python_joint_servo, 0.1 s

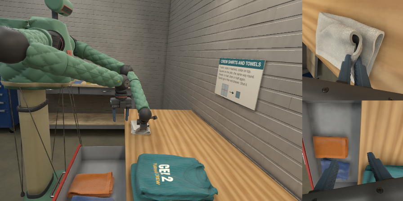R joints 74 84 -96 126 75 -73 120, 534 -477 1023, 0 1 -100, 97 24 0, 60. L joints 71 -11 -115 62 74 -105 79, 692 -185 847, 0 68 -73, -1 -73 -68, 8. Torso joints 872. Base. Camera 541 -1461 1387, 16 96 -24, 99 -14 7
right.servo_j([1.294, 1.465, -1.684, 2.197, 1.307, -1.273, 2.099])
right.gripper.move(0.060)
left.servo_j([1.237, -0.190, -1.999, 1.077, 1.291, -1.834, 1.383])
left.gripper.move(0.008)
torso.move(0.872)
base.move(0.000, 0.000, 0.000)

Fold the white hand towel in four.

left.servo_j([1.218, -0.212, -2.010, 1.034, 1.280, -1.835, 1.374])
left.gripper.move(0.005)
